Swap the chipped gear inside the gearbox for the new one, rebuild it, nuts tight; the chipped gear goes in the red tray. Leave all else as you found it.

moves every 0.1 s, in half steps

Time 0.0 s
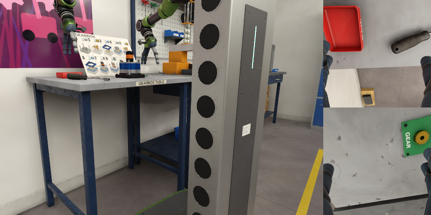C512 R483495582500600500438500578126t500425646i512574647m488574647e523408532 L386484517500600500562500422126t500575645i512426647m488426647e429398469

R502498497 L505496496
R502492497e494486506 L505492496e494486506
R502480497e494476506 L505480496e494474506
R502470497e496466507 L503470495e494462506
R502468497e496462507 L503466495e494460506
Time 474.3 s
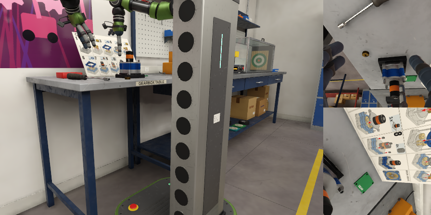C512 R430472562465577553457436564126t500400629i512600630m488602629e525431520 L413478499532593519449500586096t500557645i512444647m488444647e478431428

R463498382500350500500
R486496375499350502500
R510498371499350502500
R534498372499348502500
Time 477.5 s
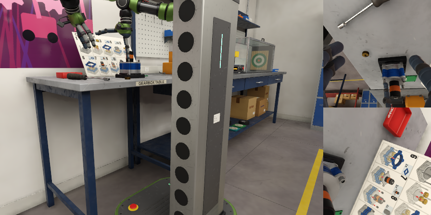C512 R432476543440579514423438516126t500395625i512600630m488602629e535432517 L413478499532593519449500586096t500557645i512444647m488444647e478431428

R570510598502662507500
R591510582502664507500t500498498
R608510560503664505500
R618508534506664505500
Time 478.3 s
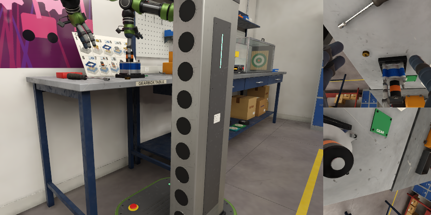C512 R465476559526579556532438572126t500398628i512600630m488602629e538432517 L414478499532593519449500586096t500557645i512444647m488444647e478431428

R587510416508666496500
R566510399507664495500
R541508393505656494500
R519496418503614492500t500496496
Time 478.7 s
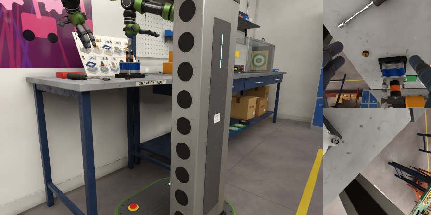C512 R478477544560579514576439520126t500397627i512600630m488602629e540432516 L414478499532593519449500586096t500557645i512444647m488444647e478431428

R506482451505566491500
R500480480
Rt500498498
Rt500499499
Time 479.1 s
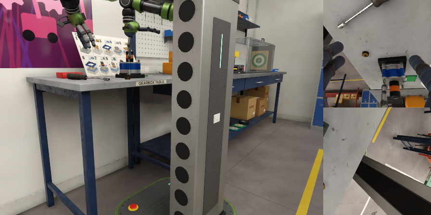C512 R478474537564577498577436497126t500397627i512600630m488602629e539433516 L413478499532593519449500586096t500557645i512444647m488444647e478431428

Rt500499500
hold
Rt500501500
R502500520500474500500
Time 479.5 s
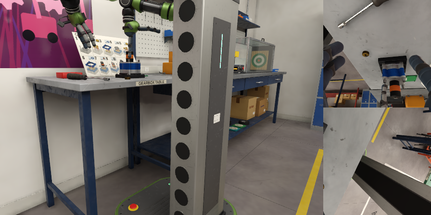C512 R478474537565576498576435497126t500396627i512600630m488602629e538432516 L413478499532593519449500586096t500557645i512444647m488444647e478431428

R497502556499426502500
R482502588499380502500
R461502599499354502500t500497498
R437500593500344500500
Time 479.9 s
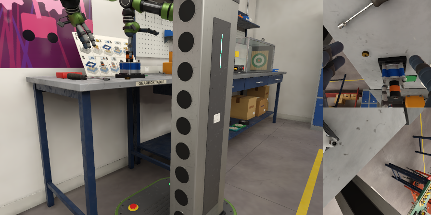C512 R476474549557577529568436536126t500400629i512600630m488602629e539432516 L413478499532593519449500586096t500557645i512444647m488444647e478431428

R415500576502340501500
R400500556502340501500
R388498532502340501500
R384500508500340500500
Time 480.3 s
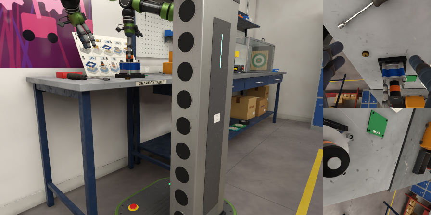C512 R460475561513577563515436575126t500397627i512600630m488602629e538432517 L413478499532593519449500586096t500557645i512444647m488444647e478431428

R384500480500338500500
R393500454499338502500
R405500430499338502500
R424498412499340502500
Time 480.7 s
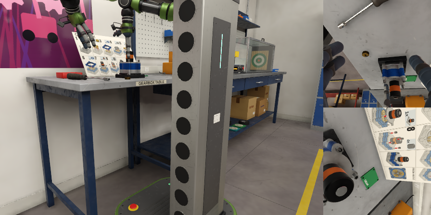C512 R440475556459577549450436558126t500397627i512600630m488602629e537432517 L413478499532593519449500586096t500557645i512444647m488444647e478431428

R444498397499340502500
R468498388499340502500
R493498383499340502500
R519500382500340500500
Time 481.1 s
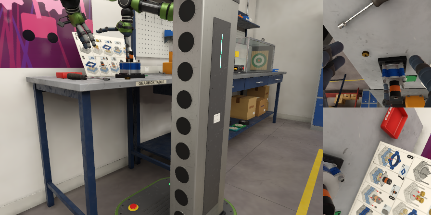C512 R432474537436577498423436498126t500397627i512600630m488602629e537432517 L413478499532593519449500586096t500557645i512444647m488444647e478431428

R545500388500340500500
R569500402500340500500
R590498421499340502500
R604498442498340499500
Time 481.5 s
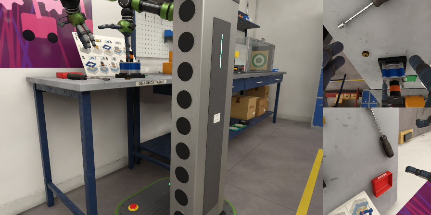C512 R441475519461577449454436439126t500397627i512600630m488602629e538432517 L413478499532593519449500586096t500557645i512444647m488444647e478431428

R615498463498338499500
R620500490500338500500
R619500517500338500500
R612500542500340500500
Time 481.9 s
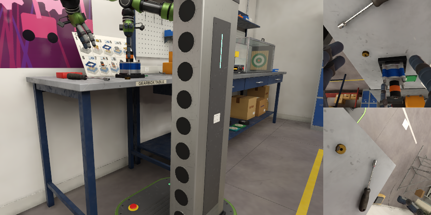C512 R461475516516577438519436426126t500397627i512600630m488602629e539432516 L413478499532593519449500586096t500557645i512444647m488444647e478431428

R599498565500340500500
R574506568500366500500
R543518549500414500500
R508524509501486498500
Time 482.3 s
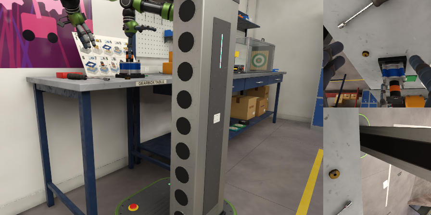C512 R475475526554577466566436461126t500397627i512600630m488602629e539432516 L413478499532593519449500586096t500557645i512444647m488444647e478431428

R473518463501562498500
R441514436500618497500t500499499
R417512435495648496500
R397510450494658495500t500499498
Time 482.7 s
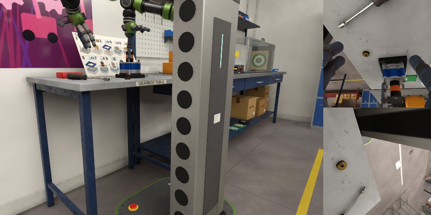C512 R468477518532579447543438434126t500397627i512600630m488602629e540432516 L414478499532593519449500586096t500557645i512444647m488444647e478431428

R387510475492662497500t500499499
R383510500492662497500
R386510525491662498500t500498498
R394510551492662501500t500498498
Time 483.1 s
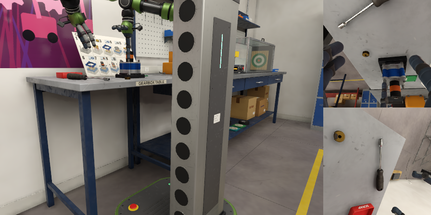C512 R448477516479579442475439425126t500398627i512600630m488602629e539432516 L413478499532593519449500586096t500557645i512444647m488444647e478431428

R409510574492662504500t500498498
R429510594493662505500
R450510609493662505500
R476510618495662506500t500498498
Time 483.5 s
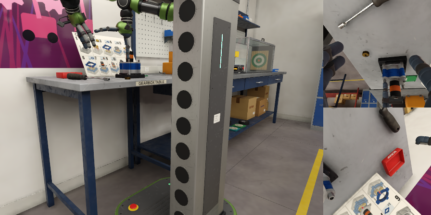C512 R434477530442579480426439472126t500397627i512600630m488602629e536432517 L413478499532593519449500586096t500557645i512444647m488444647e478431428

R503510619497662508500
R530510618498662509500
R556510607501662508500t500498498
R580508593504664508500
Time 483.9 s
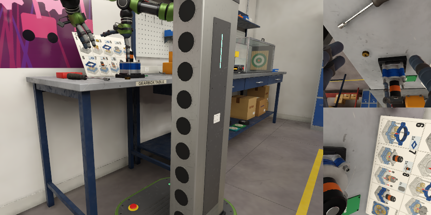C512 R435477550448579533432438541126t500397627i512600630m488602629e535432517 L413478499532593519449500586096t500557645i512444647m488444647e478431428

R599510575505664507500
R613510551506664505500
R620508525508662503500
R622508500509662502500
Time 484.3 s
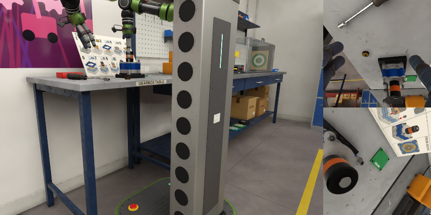C512 R452477561493579561490438578126t500397627i512600630m488602629e537432517 L413478499532593519449500586096t500557645i512444647m488444647e478431428

R618508473508662499500
R610508447508664499500
R598510424507664498500t500497497
R579508407507664495500
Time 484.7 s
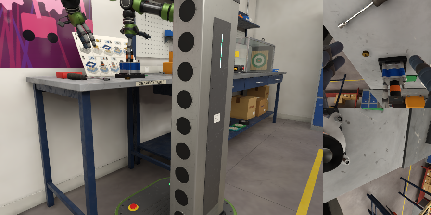C512 R471477554544579544554438557126t500397627i512600630m488602629e539432516 L414478499532593519449500586096t500557645i512444647m488444647e478431428

R555508391505664494500
R531500402503636492500
R515488433503590492500
R506482467
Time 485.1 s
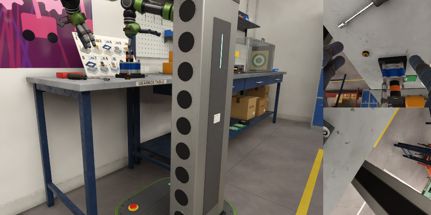C512 R479476539562578501578438503126t500397627i512600630m488602629e540433516 L413478499532593519449500586096t500557645i512444647m488444647e478431428

R501482488
Rt500499499
hold
Rt500499500
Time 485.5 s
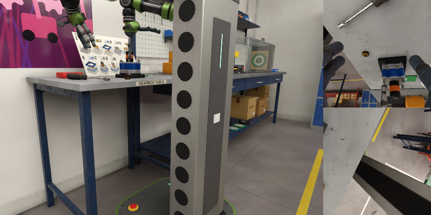C512 R479474537564577497577436497126t500397627i512600630m488602629e539432516 L413478499532593519449500586096t500557645i512444647m488444647e478431428

hold
R502500501500496500500t500501500
R498500519500474500500
R494500536500450500500
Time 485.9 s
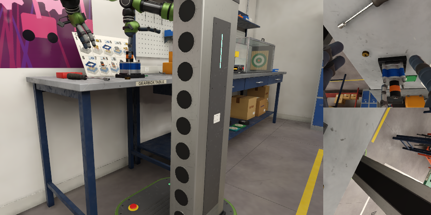C512 R478474538564577499577436500126t500398627i512600630m488602629e539432516 L413478499532593519449500586096t500557645i512444647m488444647e478431428

R493502548500432500500
R491502557502420501500t500497498
R476502570502396501500
R455500579502372501500
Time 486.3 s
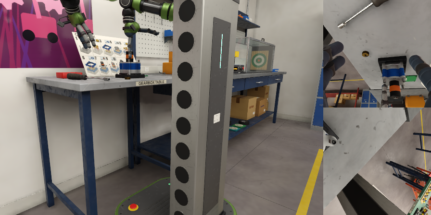C512 R476475547559577526570436531126t500398627i512600630m488602629e539432516 L413478499532593519449500586096t500557645i512444647m488444647e478431428

R430500580500352500500
R408500568500344500500
R393498546500340500500
R384498521500340500500
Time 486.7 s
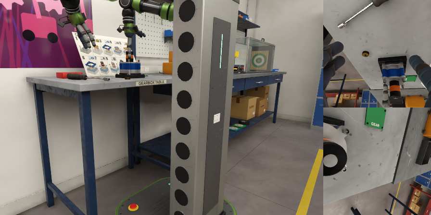C512 R462475560520577561523436573126t500397627i512600630m488602629e538432517 L413478499532593519449500586096t500557645i512444647m488444647e478431428

R384498493502338501500
R389500466499338502500
R399500441499338502500
R414498422499340502500
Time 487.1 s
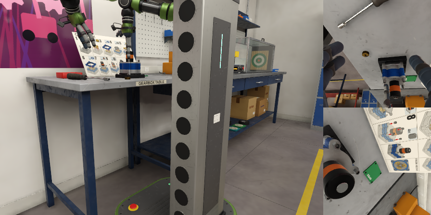C512 R442475557465577553457436564126t500397627i512600630m488602629e537432517 L413478499532593519449500586096t500557645i512444647m488444647e478431428

R433498404499340502500
R456498391499340502500
R480500383500340500500
R507500381500340500500
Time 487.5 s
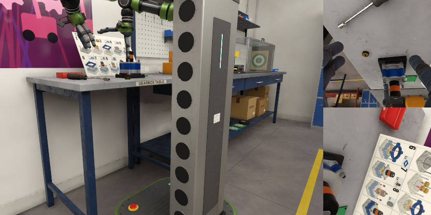C512 R432475540436577505423436506126t500397627i512600630m488602629e537432517 L413478499532593519449500586096t500557645i512444647m488444647e478431428

R532500385500340500500
R557498395499340502500
R578498411497340500500
R597500429498340499500
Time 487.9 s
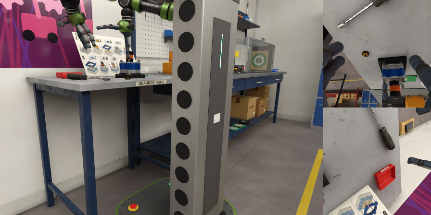C512 R439475521456577454447436444126t500397627i512600630m488602629e538432517 L413478499532593519449500586096t500557645i512444647m488444647e478431428

R611500452500338500500
R620500477500338500500
R622498504500338500500
R616500530500340500500
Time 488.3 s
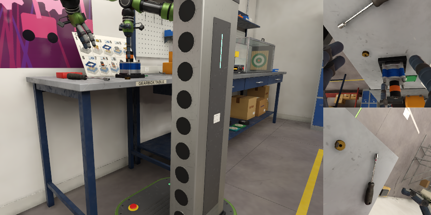C512 R459475515509577436511436424126t500397627i512600630m488602629e539432516 L413478499532593519449500586096t500557645i512444647m488444647e478431428

R605500554501340498500
R587502571501348498500
R555512559501390498500
R527522531500446500500
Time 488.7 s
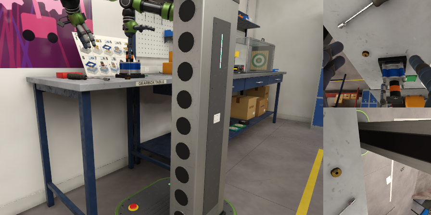C512 R474475525553577464563436457126t500397627i512600630m488602629e539432516 L413478499532593519449500586096t500557645i512444646m488444647e478431428

R491522483500526500500
R458516447500592500500
R426514432498636496500
R406510441494654495500t500499498
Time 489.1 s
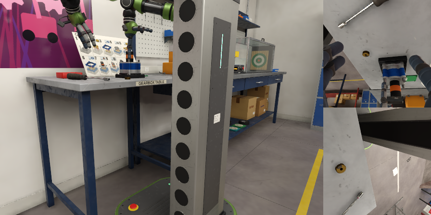C512 R470477520538579451549439438126t500397627i512600630m488602629e540432516 L414478499532593519449500586096t500557645i512444647m488444647e478431428

R390510462494660495500t500499499
R385508488491662498500t500499498
R383510513491662498500t500498498
R391510539492662501500
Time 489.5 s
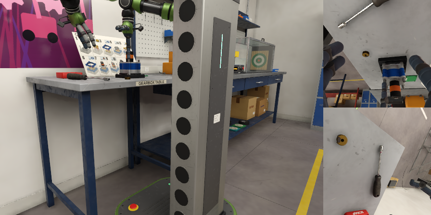C512 R450477516486579441483439423126t500399628i512600630m488602629e539432516 L413478499532593519449500586096t500557645i512444647m488444647e478431428

R401508562490662503500t500497497
R416510584492662504500t500497497
R438508601492662507500t500497497
R462510613495662506500
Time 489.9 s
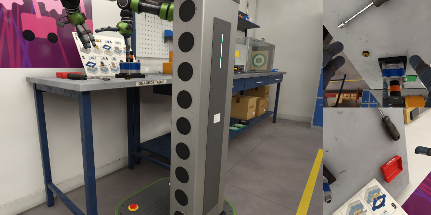C512 R435477528445579474429439465126t500398628i512600630m488602629e536432517 L414478499532593519449500586096t500557645i512444647m488444647e478431428

R489510618497660508500t500496497
R514510618498660509500
R543508613501662508500t500497497
R571510601502662507500
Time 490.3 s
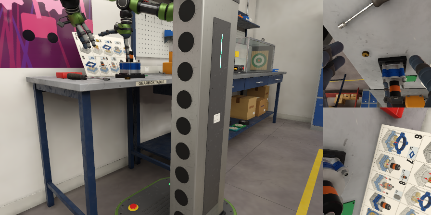C512 R434477548444579527429438533126t500395626i512600630m488602629e535432517 L413478499532593519449500586096t500557645i512444647m488444647e478431428

R593510583503662505500
R609510562503662505500t500499499
R618508537506664505500t500499499
R624508511508664503500
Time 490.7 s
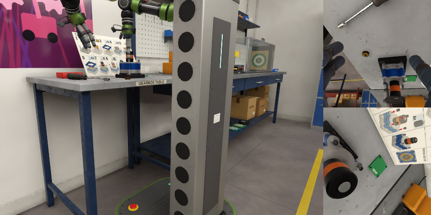C512 R450477561486579560481438576126t500396626i512600630m488602629e536432517 L413478499532593519449500586096t500557645i512444647m488444647e478431428

R623508482507664501500
R616508456508664499500
R605510435507664498500t500499499
R586508413507664495500
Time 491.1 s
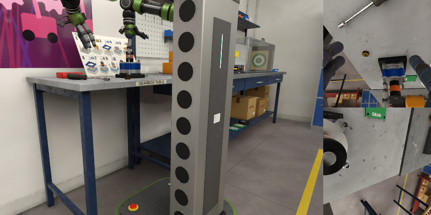C512 R470477556538579548548438562126t500397626i512600630m488602629e539432516 L414478499532593519449500586096t500557645i512444647m488444647e478431428

R565508398505662494500
R541506392505654494500
R521494415505614494500
R508482451503566492500
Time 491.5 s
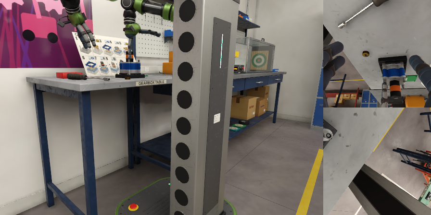C512 R478477540562579504578438506126t500397627i512600630m488602629e540433516 L414478499532593519449500586096t500557645i512444647m488444647e478431428

R503480480
hold
Rt500501500
hold
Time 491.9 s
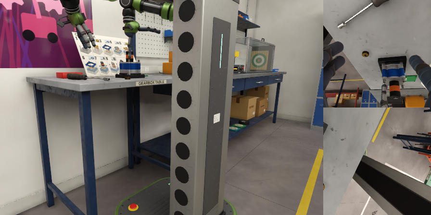C512 R478474537564577497577436497126t500397627i512600630m488602629e539432516 L413478499532593519449500586096t500557645i512444647m488444647e478431428

Rt500499500
hold
R500500510500486500500
R496502528500462500500
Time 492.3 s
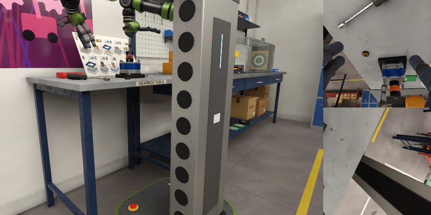C512 R479474537565576498576435498126t500396627i512600630m488602629e539432516 L413478499532593519449500586096t500557645i512444647m488444647e478431428

R494502543500440500500
R491502554500426500500
R483500563502408501500
R465500574502384501500
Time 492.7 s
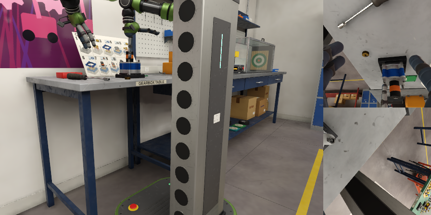C512 R477475546561576522572435526126t500397627i512600630m488602629e538432516 L413478499532593519449500586096t500557645i512444647m488444647e478431428

R440500580500360500500
R416500574500346500500
R401500557500342500500
R390502533499340502500
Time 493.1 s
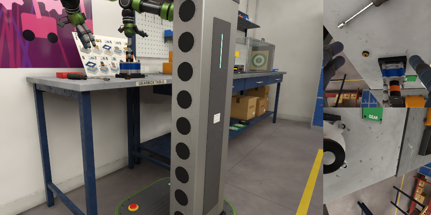C512 R465475559526576559531436570126t500397627i512600630m488602629e538432517 L413478499532593519449500586096t500557645i512444647m488444647e478431428

R387500508499340502500
R385500481500340500500
R393498454502340501500
R405498430502338501500
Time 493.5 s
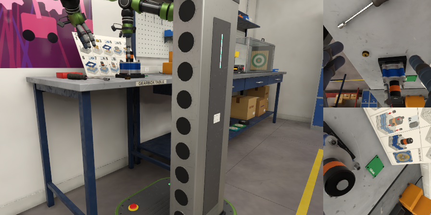C512 R445475559471577557464436568126t500397627i512600630m488602629e537432517 L413478499532593519449500586096t500557645i512444647m488444647e478431428

R422498411499338502500
R445498398499340502500
R467502387498340499500
R493500383500340500500
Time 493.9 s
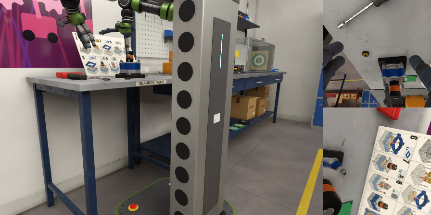C512 R433475543437577513425436515126t500397627i512600630m488602629e537432517 L413478499532593519449500586096t500557645i512444647m488444647e478431428

R519500382500340500500
R547498389499340502500
R568500401498340499500
R590500418498338499500
